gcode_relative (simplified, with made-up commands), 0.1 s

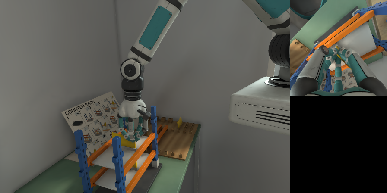R 464 308 1046, 4 4 -100, 93 35 5, 8, tips 0 -13 145, 8 -4 147, 7 8 146, -7 8 145, -8 -3 147. Base. Camera -13 699 1368, 69 -67 -26, -71 -71 -5

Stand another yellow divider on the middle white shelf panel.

G91 G1 X0.4 Y-0.4 Z-2.3 A0.0 B0.0 C0.0 S0.0
